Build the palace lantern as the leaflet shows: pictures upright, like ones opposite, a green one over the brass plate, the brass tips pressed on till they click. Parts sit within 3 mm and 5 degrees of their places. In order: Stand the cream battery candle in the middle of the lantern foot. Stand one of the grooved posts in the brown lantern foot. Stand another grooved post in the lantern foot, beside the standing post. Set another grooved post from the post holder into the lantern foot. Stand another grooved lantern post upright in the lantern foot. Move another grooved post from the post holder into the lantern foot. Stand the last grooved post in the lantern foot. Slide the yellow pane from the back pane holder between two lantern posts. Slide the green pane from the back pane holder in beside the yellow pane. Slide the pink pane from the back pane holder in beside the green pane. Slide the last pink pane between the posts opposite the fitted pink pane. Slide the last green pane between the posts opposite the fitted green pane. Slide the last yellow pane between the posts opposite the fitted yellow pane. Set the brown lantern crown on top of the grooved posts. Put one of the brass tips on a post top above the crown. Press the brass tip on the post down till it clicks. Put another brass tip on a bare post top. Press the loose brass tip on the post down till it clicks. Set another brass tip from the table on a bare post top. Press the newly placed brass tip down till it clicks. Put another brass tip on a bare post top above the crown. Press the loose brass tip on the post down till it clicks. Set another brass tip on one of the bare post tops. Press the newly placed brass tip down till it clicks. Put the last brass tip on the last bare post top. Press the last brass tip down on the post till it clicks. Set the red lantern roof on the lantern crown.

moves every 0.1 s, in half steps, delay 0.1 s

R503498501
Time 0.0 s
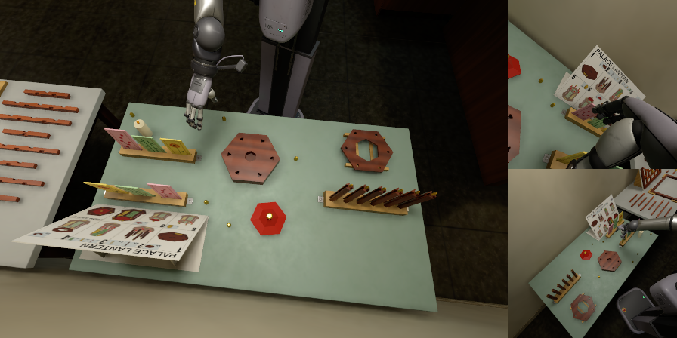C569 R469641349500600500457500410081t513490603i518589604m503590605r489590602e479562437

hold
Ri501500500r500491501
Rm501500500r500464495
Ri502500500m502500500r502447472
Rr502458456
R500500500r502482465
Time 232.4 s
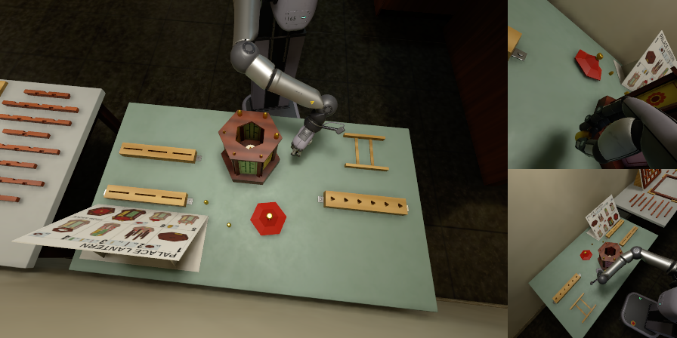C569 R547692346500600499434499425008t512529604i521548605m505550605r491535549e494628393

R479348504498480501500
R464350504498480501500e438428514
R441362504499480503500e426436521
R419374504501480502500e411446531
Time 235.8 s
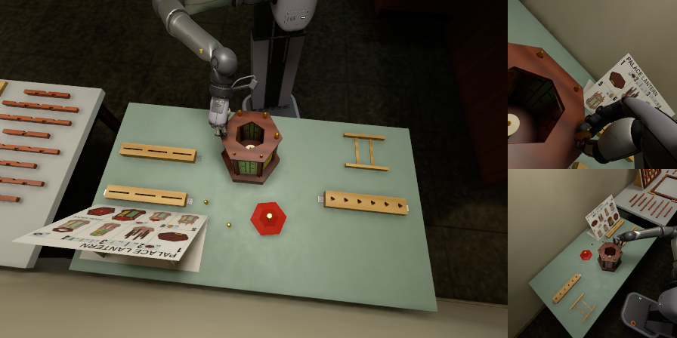C569 R480661347500600501473501404008t512529604i521548605m505550605r491536547e439618429

hold
hold
R503498501t501507498i499496499m500496498
R501494502t501500500i500500501m500499500
R501486502t500499500i500502500m500502500
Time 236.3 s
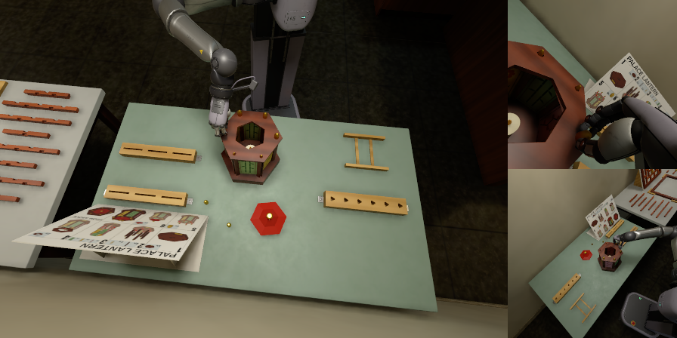C569 R480661347500600501473501404010t513528605i521549606m505551605r491536547e439618429

R499480503t500498500i500503499m500503500
R499480503498500501500t500498500i500503499m500503500
hold
Ri500503500r500499502
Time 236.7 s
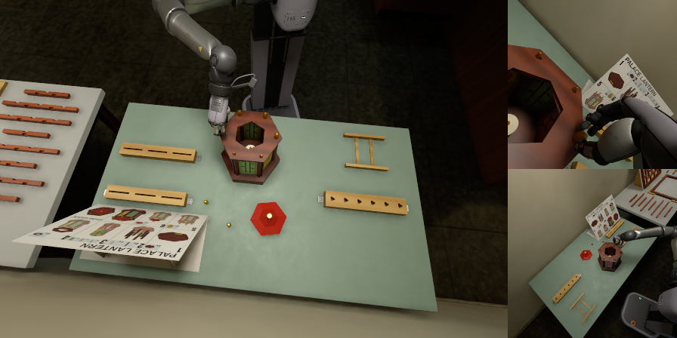C569 R479659347500600500473500404015t513525605i521552605m505554605r491536547e439618430

Rr500499504
R502498499i499502500r500499504
Rr500499505
Rt500505500i499497500m500496500r500499505
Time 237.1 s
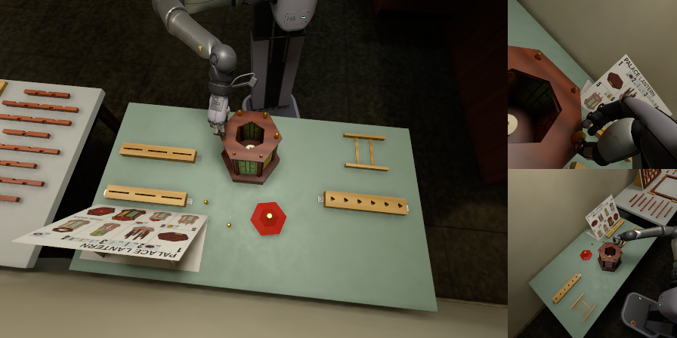C569 R479658347500600500473500404017t513525605i520554605m505554605r491534552e439618430

R503500501499500498500t500506500i500496500m500495500
R502500499i500496500m500495500
Rt500505500i500496500m500495500
Rt500505500i500496500m500495500
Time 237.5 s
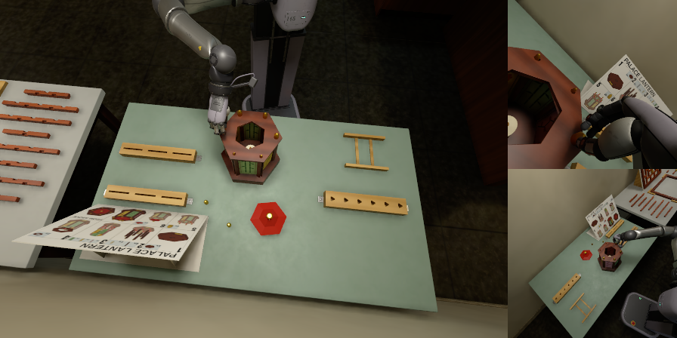C569 R479658347500600499473500404006t513531605i520550605m505549606r491534556e439618430

R501506502t500500499i500496500m500499500
R503514501t500500499i500495500m500500499
R503522501i500495500
R503528501t500506498i500498499m500496498
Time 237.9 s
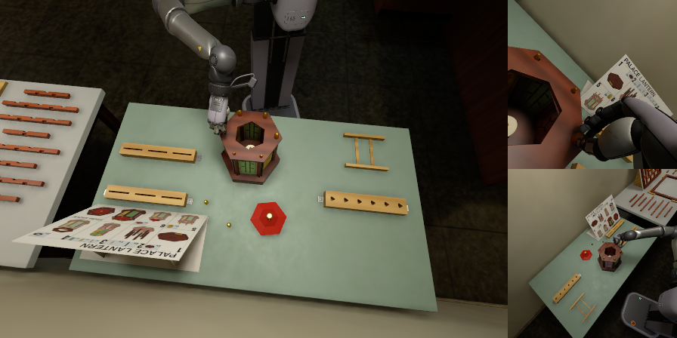C569 R479659347501600499473499404004t513530604i520545606m505549606r491534556e438618430

R501532502t501509498i499499499m500494498r500500498
R501538502
R500538500i499498499m500494498r500500498
R500534500
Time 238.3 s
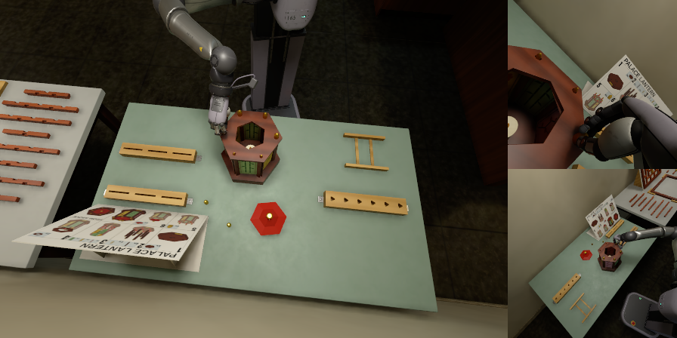C569 R480660347501600497473498404004t513531604i520545605m505550606r491534554e438618430

R499524498
R499514498
R499512498
hold
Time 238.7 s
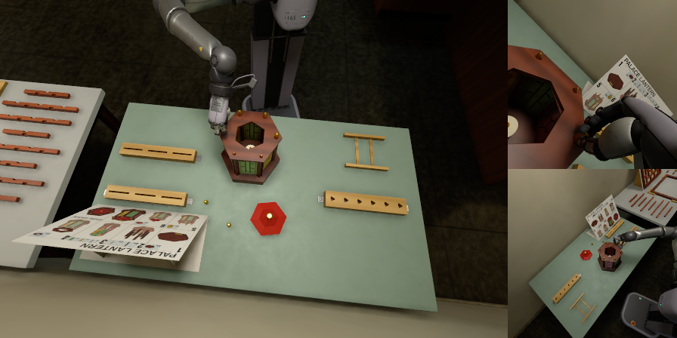C569 R480660347501600498473498404004t513531604i520546605m506550606r491534553e438618430

hold
hold
R500502500t500504499i500499500m500497499
R500488500t500499500i500499500m500499500
R502472499t500498500i500501500m500502500
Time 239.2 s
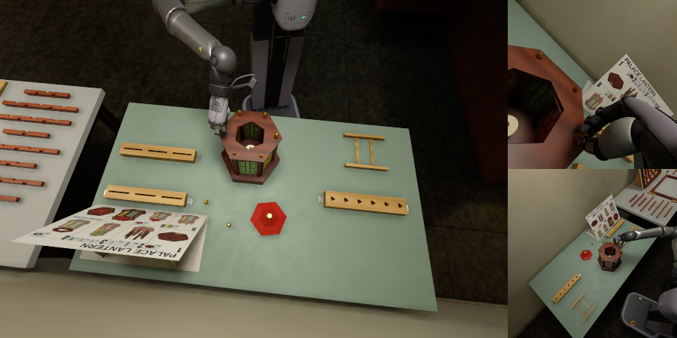C569 R479659347501600499473500404005t513530605i520546605m506550606r491534553e438618430

R502454499t500497500i500503500m500503500
R503442501t500496500i500506500m500505500
R504444502t500489500i500514500m500511499r500500501
R502458503t500490500m500508499
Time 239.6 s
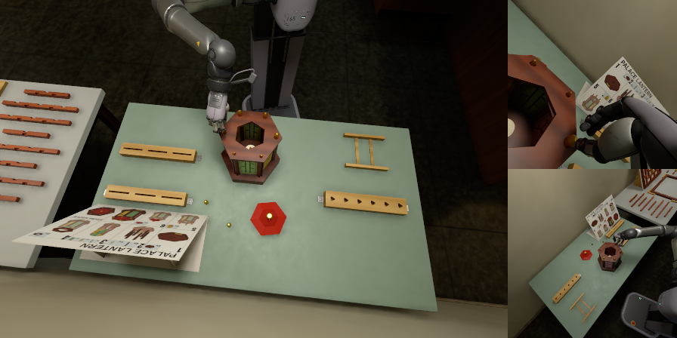C569 R479651347500600499473500404021t512523605i520555605m506558606r491534554e439616430

Rr500500502
hold
hold
R503498501
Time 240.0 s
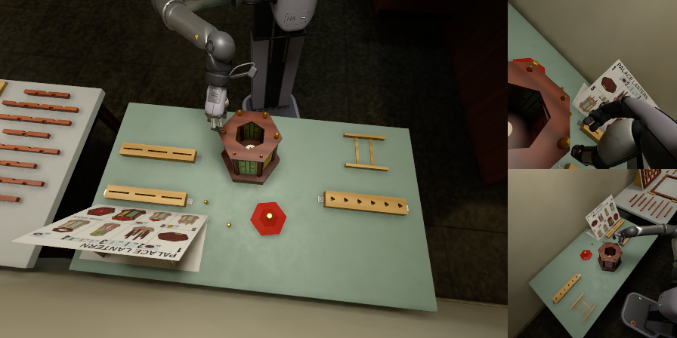C569 R479649347500600499473500404030t512519605i520561605m506561605r491534555e439616430

hold
B501499500
B504495500
B511486500
B519474500
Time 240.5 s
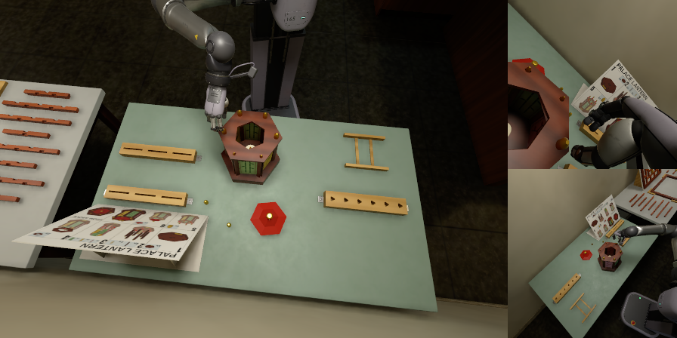C569 R478649346500600499473499404030t512519605i520561605m506561605r491534555e437616427

B527464500
B532456500
B537451501
R502500499 B539447501
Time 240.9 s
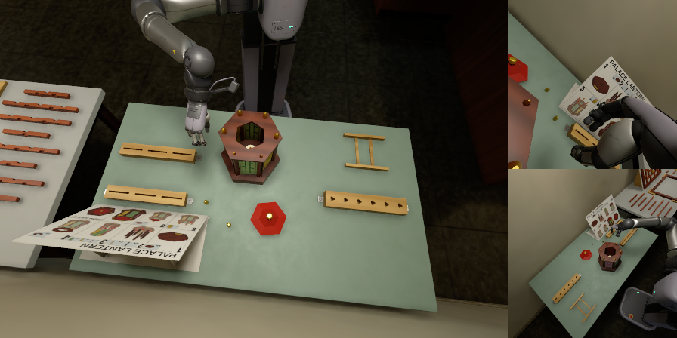C569 R463649330500600499473500404030t512519605i520561605m506561605r491534555e422616412

B540447500
B539448500
B536452500
B531457501
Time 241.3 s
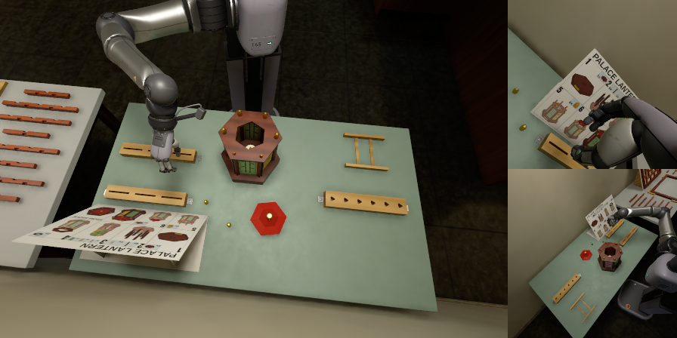C569 R444650310501600500473500404030t512519605i520561605m506561605r491534555e404616393

B525466501
B519475500
B511486500
hold
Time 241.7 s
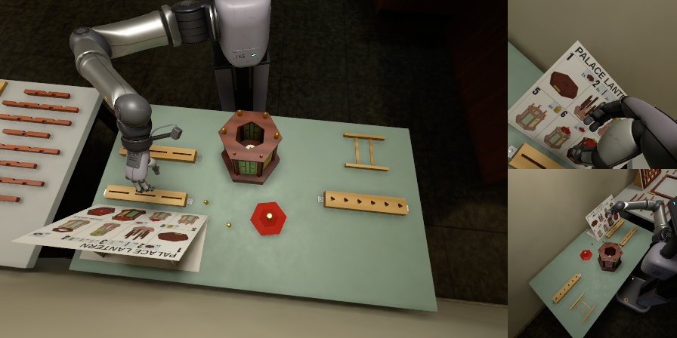C569 R434650300501600500474500404030t512519605i520561605m506561605r491534555e394616383

hold
hold
hold
hold
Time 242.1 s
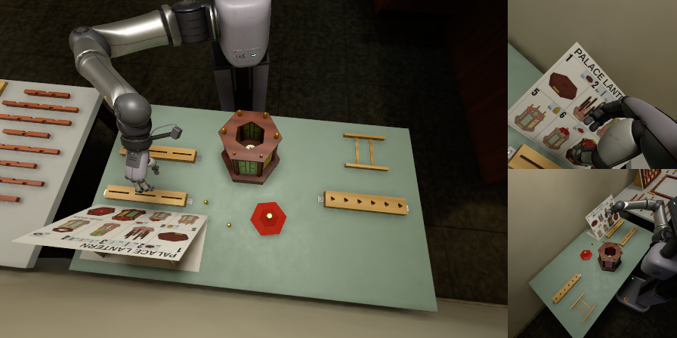C569 R435649301500600499474499404030t512519605i520561605m506561605r491534555e394616383

hold
hold
hold
R513496501500496500500t500494500i500505500m500505500
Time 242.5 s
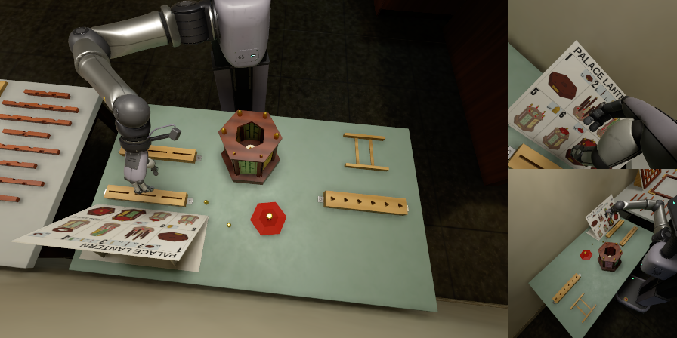C569 R435649301500600500474500404030t512518605i520561605m506561605r491534555e394616383

R524500501500490500500
R548526500500482500500
R567560500500476500500
R581594501500472500500
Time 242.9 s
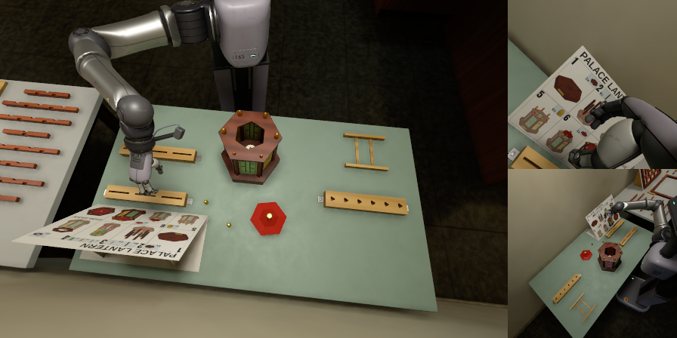C569 R442654300500600500483500402040t512513605i520565605m506566605r491534555e395616381

R587612499500468500500
R585624500500466500500
R577630501500466500500
R560638502500466500500e522536467
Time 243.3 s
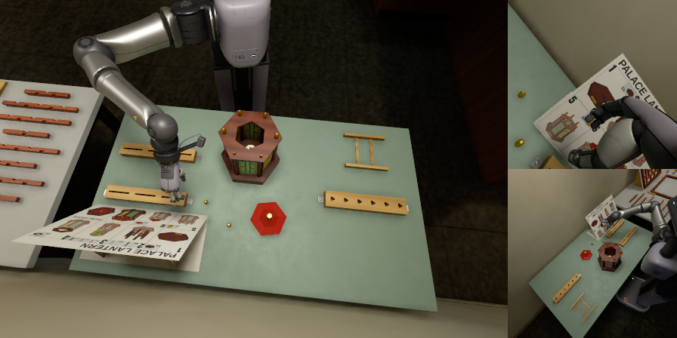C569 R454674300500600500501500400041t512513605i520566605m506566605r491534555e398618375

R546642502500466500500
R530642502500466500500
R517634501498468501500
R508612502498476501500
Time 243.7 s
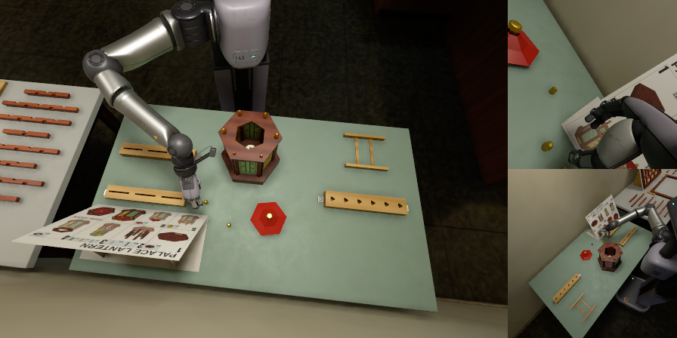C569 R459693300500600500516500401041t512513605i520566605m506566605r491534555e402624371

R504584502500482500500
R502550503
hold
hold
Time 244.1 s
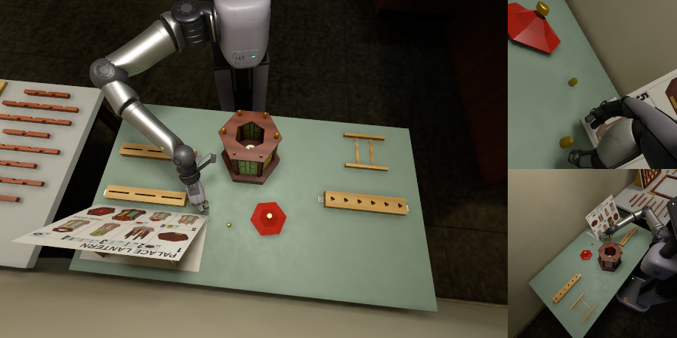C569 R459704300500600500524500403041t512513605i520566605m506566605r491534555e403628369

hold
hold
R501508502t500506500i500496500m500495500e502496499
R501520502498500501500i500495500
R501534502t500506500i500495500m500495500
